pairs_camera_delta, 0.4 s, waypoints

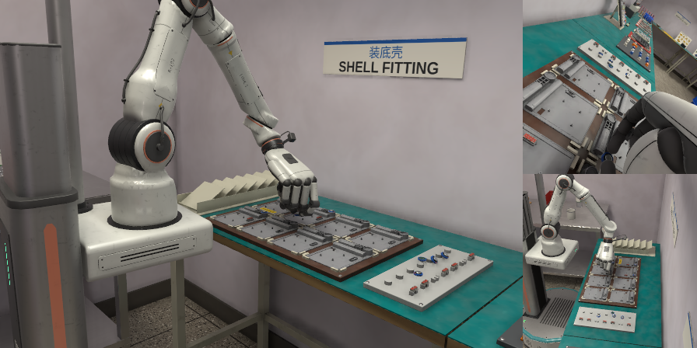R 101 119 1312, 0 98 22, 66 17 -74, 3, tips 25 49 155, 25 83 156, 9 64 89, -14 61 79, -31 59 72. Base. Camera 456, 2 -97 -23

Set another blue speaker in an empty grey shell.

position x=-9 y=+23 z=+22 rotation rx=+0.7 ry=-1.3 rz=+0.1 grip=-3 thumb thumb_x=+1 thumb_y=+10 thumb_z=-4 index index_x=+2 index_y=-9 index_z=-4 middle middle_x=+0 middle_y=+0 middle_z=+0 ring ring_x=+0 ring_y=+0 ring_z=+0 little little_x=+1 little_y=+0 little_z=+0 | base forward=+0 left=+0 turn_left=+0.0
